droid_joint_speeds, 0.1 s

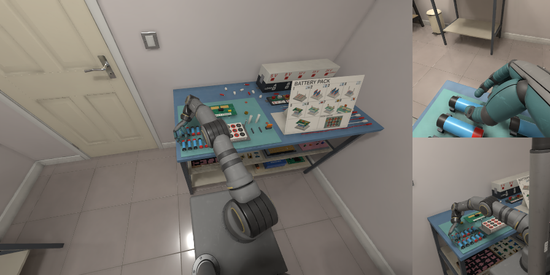R joints -14 68 -6 45 -139 -98 113, 468 195 42, -67 -12 -73, 1 99 -17, 9, tips 13 23 104, 14 53 104, 5 37 62. Torso joints 487. Base. Camera 13 146 652, 60 -11 -80, -18 -98 0

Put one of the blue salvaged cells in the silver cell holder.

[0.00, 0.00, 0.00, 0.00, 0.00, 0.00, 0.00, 0.96, 0.000, 0.000, 0.000, 0.000, 0.000, 0.000, 0.000, 0.000, 0.000, 0.000, 0.000, 0.000, 0.00]
